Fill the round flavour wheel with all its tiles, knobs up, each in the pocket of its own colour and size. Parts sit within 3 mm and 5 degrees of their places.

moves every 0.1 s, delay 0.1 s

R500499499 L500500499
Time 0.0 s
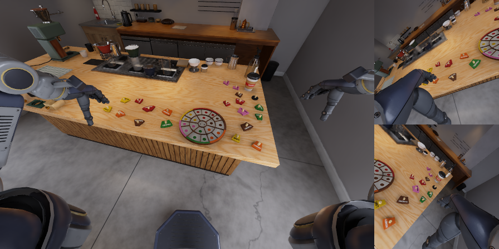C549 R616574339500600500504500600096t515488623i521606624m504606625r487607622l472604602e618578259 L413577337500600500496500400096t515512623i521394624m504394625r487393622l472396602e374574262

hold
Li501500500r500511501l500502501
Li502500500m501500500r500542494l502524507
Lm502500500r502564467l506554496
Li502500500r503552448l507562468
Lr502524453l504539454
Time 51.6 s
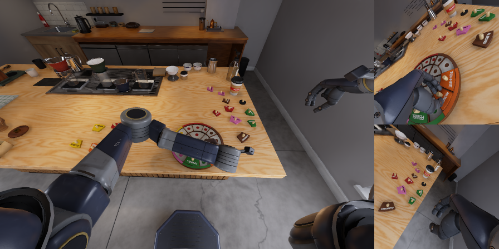C549 R616573338500600500504500600020t515529624i524564625m506564625r490540566l479539560e618577259 L524633319500600500516500401015t515468624i524439625m506439625r490459566l478461559e455574316

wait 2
L499495499t500503500i500497500m500497500
L499490499
L499484499m500497500e502490502
L498480499e500488503
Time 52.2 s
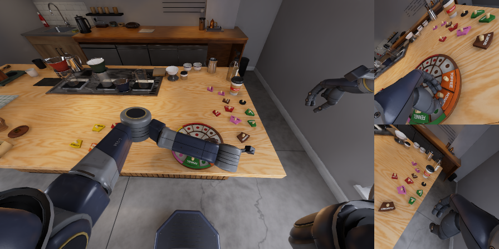C549 R616573338500600500504500600020t515529624i524564625m506564625r490540566l479539560e618577259 L524631319500600500516500401018t515470624i524437625m506437625r490459566l478461559e455573316

L492482501e493491503
L482488504e482495503
L467494510500501500500e466495503
L453498514500502500500e449496501
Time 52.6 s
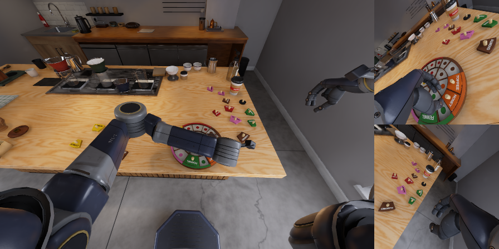C549 R616573338500600500504500600020t515529624i524564625m506564625r490540566l479539560e617577259 L521623320500600500516500401021t515471624i524436625m506435625r490459566l478461559e451569318

L444499516500503500500e437496496
L441500517500504500500e432491490
L441500518500505500500e431489482
L441499518500505500500e432489473
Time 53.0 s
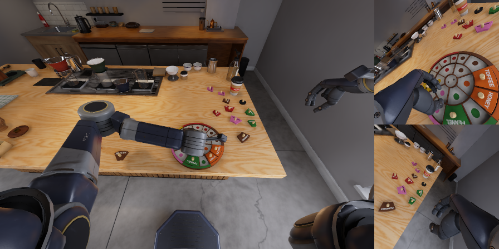C549 R616573338500600500504500600020t515529624i524564625m506564625r490540566l479539560e618577259 L498623328500600500511500401021t515471624i524436625m506435625r490459566l478461559e424566316

L441499518500505500500e434489465
L440500518500506500500e437487457
L440500518500506500500e444487452
L440499518500506500500e454488450
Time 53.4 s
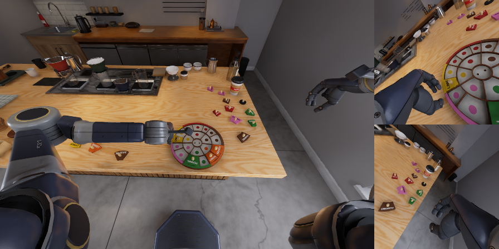C549 R616573338500600500504500600020t515529624i524564625m506564625r490540566l479539560e618577259 L472623336500600500502500400021t515471624i524436625m506435625r490459566l478461559e395560301

L440499518500506500500e462487450
Re500499501 L440500518500505500500e471486453
L440501518501504500500e479486459
L442503517501504500500
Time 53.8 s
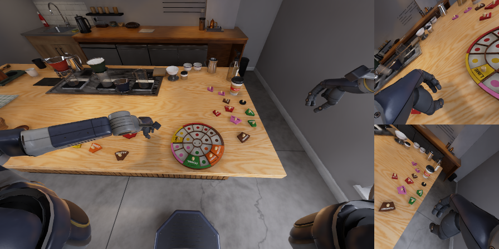C549 R616573338500600500504500600020t515529624i524564625m506564625r490540566l479539560e618577259 L446623345500600500494500400021t515471624i524436625m506435625r490459566l478461559e377555279

L446506516500504500500
L452508515500503500500
L467506510e497498491
L482504505e499497497
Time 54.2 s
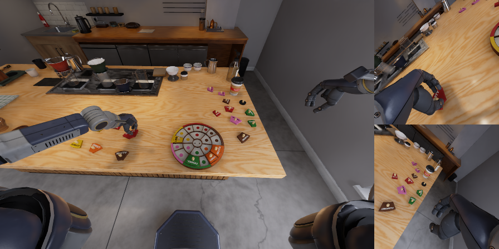C549 R616574338500600500504500600020t515529624i524564625m506564625r490540566l479539560e618577259 L422626353500600500488500401021t515471624i524436625m506435625r490459566l478461559e372552267

L492502501
hold
L500499499
hold
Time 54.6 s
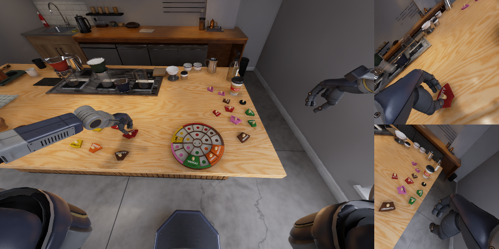C549 R616573338500600500504500600020t515529624i524564625m506564625r490540566l479539560e618577259 L417627354500600500488500401021t515471624i524436625m506435625r490459566l478461559e372551266

hold
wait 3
L502499498
hold
hold
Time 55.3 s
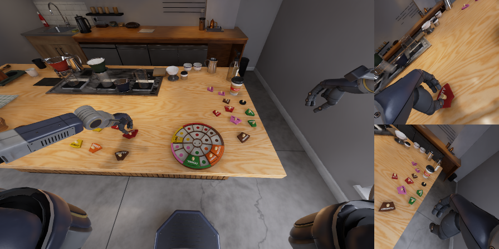C549 R616573338500600500504500600020t515529624i524564625m506564625r490540566l479539560e618577259 L417627354500600500488500401021t515471624i524436625m506435625r490459566l478461559e372551266

hold
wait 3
L499502500
L498505500
L498508500
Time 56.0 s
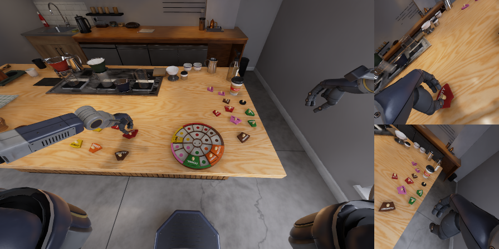C549 R616573338500600500504500600020t515529624i524564625m506564625r490540566l479539560e618577259 L417628355500600500488500401021t515471624i524436625m506435625r490459566l478461559e372551266

L499511500
L499511499
L499510499
L500507499
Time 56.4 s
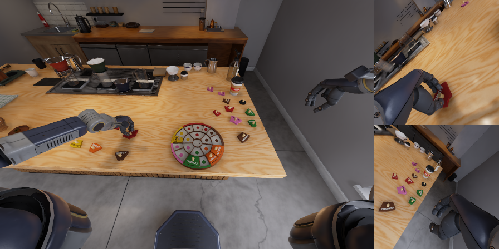C549 R616573338500600500504500600020t515529624i524564625m506564625r490540566l479539560e618577259 L417633355500600500488500401021t515471624i524436625m506435625r490459566l478461559e372554266

L501504499
L500502499
hold
hold
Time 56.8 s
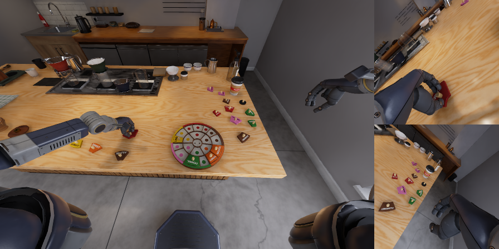C549 R616573338500600500504500600020t515529624i524564625m506564625r490540566l479539560e618577259 L417635355500600500488500401021t515471624i524436625m506435625r490459566l478461559e372556267

hold
Lt500494500i500504500m500505500
hold
Lm500505500
Lt500495500i500504500m500505500
Lt500496500i500504500m500505500
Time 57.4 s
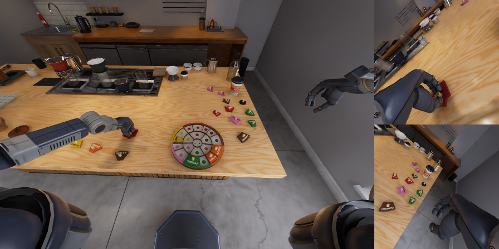C549 R616573338500600500504500600020t515529624i524564625m506564625r490540566l479539560e618577259 L417635355500600500488500401011t515466624i524439625m506440625r490459566l478461559e372556267

Lt500496500i500504500m500505500
Lt500501500i500504501m500500499
Lt500498499i499500500m500501499
L500498499
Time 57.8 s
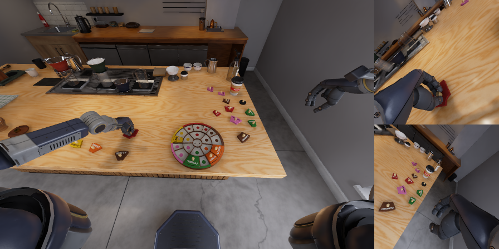C549 R616573338500600500504500600020t515529624i524564625m506564625r490540566l479539560e618577259 L417635355500600500488500401006t515464625i524443626m506443626r490459566l478461559e372556267

L500495499r500500499l501500499
L500490499
L500483499
L500479499e500485499
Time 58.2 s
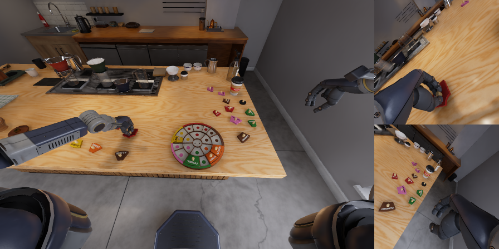C549 R616573338500600500504500600020t515529624i524564625m506564625r490540566l479539560e618577259 L417632355500600500488500401006t515464624i523442625m506443625r490459565l479461559e372555266

L499479499e501482500
L500482499
L500488499
L499494499
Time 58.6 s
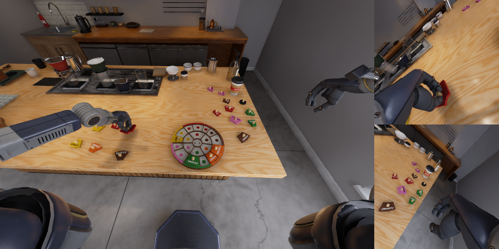C549 R616573338500600500504500600020t515529624i524564625m506564625r490540566l479539560e618577259 L417623355500600500488500401006t515464624i523442625m506443625r490459565l479461558e372548266

L499497499
hold
hold
L508499498500501500500
